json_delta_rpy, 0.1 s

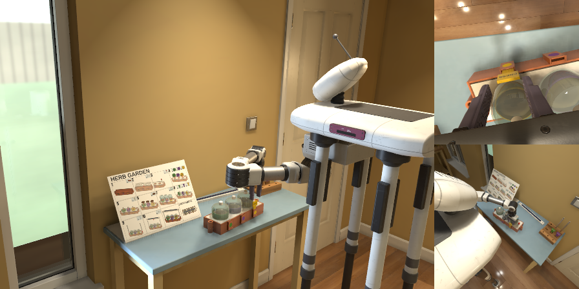R 550 34 122, 0 0 -100, -14 99 0, 46. Base. Camera -710 1349 900, 74 -62 -28, -64 -77 3

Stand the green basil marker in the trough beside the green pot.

{"arm": {"position": {"x": 11.3, "y": -12.8, "z": 12.8}, "rotation": {"roll": 0.0, "pitch": -0.1, "yaw": -0.5}}}
